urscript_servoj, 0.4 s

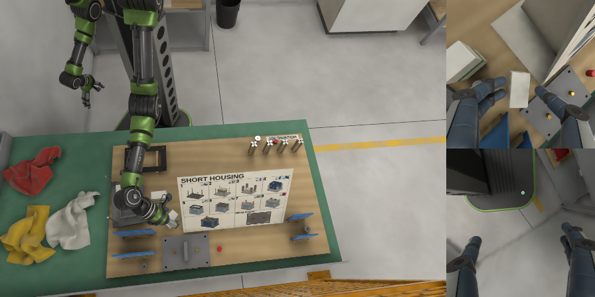R joints 1 -28 84 0 -96 0, 128 -222 677, 0 0 -100, 100 0 0, 126, tips 0 -75 146, 12 74 147, -12 74 147. L joints 21 30 61 -49 -74 -124, 577 537 929, -22 22 -95, 26 95 16, 46, tips 0 32 146, 12 -31 147, -12 -31 147. Torso joints 731. Base. Camera 717 747 2075, -40 -12 -91, -41 91 7
servoj([0.0095, -0.4915, 1.4624, -0.0061, -1.6670, -0.0086]) # right
rq_move(0) # right
set_thumb([0.000, -0.075, 0.146]) # right
set_index([0.012, 0.074, 0.147]) # right
set_middle([-0.012, 0.074, 0.147]) # right
servoj([0.3630, 0.5181, 1.0613, -0.8565, -1.2915, -2.1571]) # left
rq_move(162) # left
set_thumb([0.000, 0.032, 0.146]) # left
set_index([0.012, -0.031, 0.147]) # left
set_middle([-0.012, -0.031, 0.147]) # left
set_torso([0.731])
set_base([0.000, 0.000, 0.0000])

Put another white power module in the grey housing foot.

servoj([0.3633, 0.5270, 0.9887, -0.8719, -1.2475, -2.1054]) # left
rq_move(196) # left
set_thumb([0.000, 0.022, 0.146]) # left
set_index([0.012, -0.023, 0.147]) # left
set_middle([-0.012, -0.023, 0.147]) # left
set_base([0.000, 0.000, 0.0002])
